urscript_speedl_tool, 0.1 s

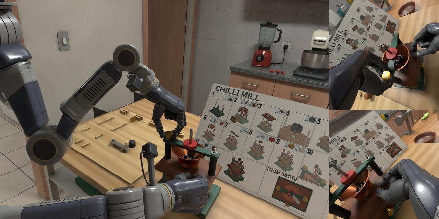R 85 404 492, 15 41 90, 99 -1 -16, 0, tips 19 34 124, 17 55 124, 6 44 73, -10 40 64, -21 40 58. L 22 330 589, 0 100 1, -100 0 -3, 14, tips 21 -32 124, 24 -62 126, 6 -59 124, -10 -40 62, -21 -39 56. Base. Camera 1392, 1 40 92, 100 -3 0

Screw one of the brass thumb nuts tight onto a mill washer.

speedl(in_tool([0.000, 0.000, 0.000, 0.00, 0.00, 0.00]), a=5) # right
rq_move(246) # right
set_thumb([0.000, 0.000, 0.000]) # right
set_index([0.000, 0.000, 0.000]) # right
set_middle([0.000, 0.000, 0.000]) # right
set_ring([0.000, 0.000, 0.000]) # right
set_little([0.000, 0.000, 0.000]) # right
speedl(in_tool([0.008, -0.005, 0.001, 0.00, -0.01, 0.18]), a=5) # left
rq_move(255) # left
set_thumb([-0.010, 0.003, -0.001]) # left
set_index([0.000, 0.000, 0.000]) # left
set_middle([0.000, 0.000, 0.000]) # left
set_ring([0.001, 0.000, -0.014]) # left
set_little([0.000, 0.000, 0.000]) # left
set_base([0.000, 0.000, 0.00])
